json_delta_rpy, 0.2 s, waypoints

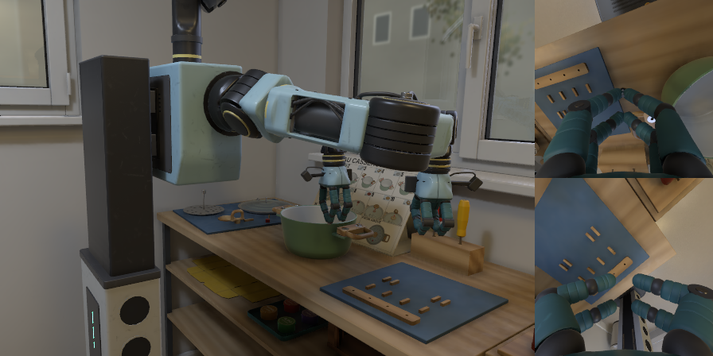R 409 -372 189, 0 0 -100, -66 -76 0, 17, tips 19 -16 110, 19 17 109, -19 17 109, -19 -17 109. L 433 -73 162, 1 -9 -100, 28 96 -8, 0, tips 19 7 131, 19 -9 131, -19 -6 130, -19 6 130. Base. Camera -342 -890 446, 56 81 -16, 83 -56 1

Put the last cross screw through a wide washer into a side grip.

{"right": {"position": {"x": 9.6, "y": 40.2, "z": 8.6}, "rotation": {"roll": 0.4, "pitch": 0.5, "yaw": -26.3}, "index": {"index_x": 0.0, "index_y": 0.1, "index_z": -0.1}, "middle": {"middle_x": 0.0, "middle_y": -0.4, "middle_z": -0.1}, "ring": {"ring_x": 0.0, "ring_y": 0.4, "ring_z": -0.1}}, "left": {"position": {"x": 7.9, "y": 18.1, "z": 27.9}, "rotation": {"roll": -7.5, "pitch": 1.0, "yaw": 3.9}, "thumb": {"thumb_x": 0.0, "thumb_y": -6.7, "thumb_z": -3.1}, "index": {"index_x": 0.0, "index_y": 11.0, "index_z": -5.2}, "middle": {"middle_x": 0.0, "middle_y": 7.8, "middle_z": -3.7}, "ring": {"ring_x": 0.0, "ring_y": -7.8, "ring_z": -3.8}}}
